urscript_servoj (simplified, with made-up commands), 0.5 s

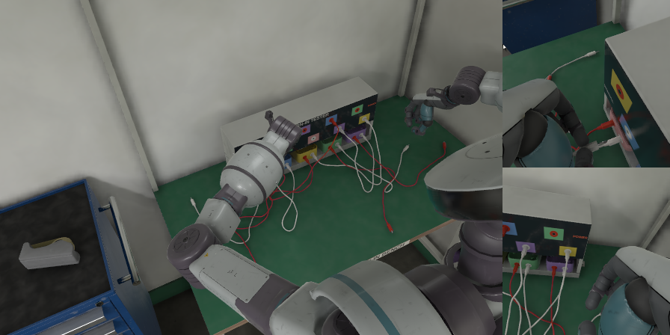R joints 76 81 -79 108 69 -49 59, 622 -463 214, -5 34 -94, 93 -33 -17, 7, tips 24 39 133, 26 78 135, 9 55 93. L joints 71 20 -72 85 43 -98 155, 764 5 126, 28 -39 -87, -2 -91 41, 0, tips 25 -45 133, 27 -69 135, 9 -56 79. Torso joints 554. Base. Camera -124 405 1190, 64 -25 -73, -43 -90 -8
right: servoj([1.3234, 1.4219, -1.3814, 1.8792, 1.2101, -0.8532, 1.0364])
right: rq_move(240)
right: set_thumb([0.024, 0.039, 0.133])
right: set_index([0.026, 0.078, 0.135])
right: set_middle([0.009, 0.055, 0.093])
left: servoj([1.2414, 0.3570, -1.2629, 1.4778, 0.7518, -1.7054, 2.6968])
left: rq_move(255)
left: set_thumb([0.025, -0.045, 0.133])
left: set_index([0.027, -0.069, 0.135])
left: set_middle([0.009, -0.056, 0.079])
set_torso([0.554])
set_base([0.000, 0.000, 0.0000])

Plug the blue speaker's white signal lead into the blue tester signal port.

right: rq_move(239)
left: servoj([1.2354, 0.3587, -1.2587, 1.4742, 0.7534, -1.6962, 2.6931])
left: set_thumb([0.026, -0.051, 0.130])
left: set_index([0.028, -0.063, 0.132])
set_base([0.000, 0.000, -0.0001])
